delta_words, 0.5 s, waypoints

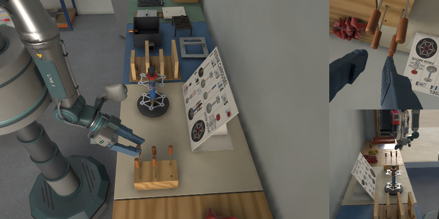R -82 687 449, 78 62 -8, 9 2 100, 28. Base. Camera 944, 0 75 66, 100 -1 0

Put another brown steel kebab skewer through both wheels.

R right 10 down 2 near 22 tipaway 0 B500500500
